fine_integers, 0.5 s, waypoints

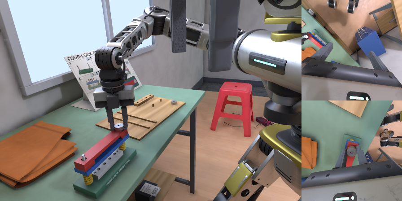R 466 -159 115, 0 -1 -100, -99 17 0, 30. L 361 180 382, 0 0 -100, 0 100 0, 110. Base. Camera 461 421 424, -16 -91 -38, -98 20 -7
46644,-15929,11457,20202,-23997,48,2966,36111,18030,38158,0,-31411,-1,11000,0,0,0

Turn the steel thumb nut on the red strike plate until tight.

46661,-15873,11462,19541,-24553,28,4216,36104,18024,38161,0,-31414,-3,11000,-13,7,-1
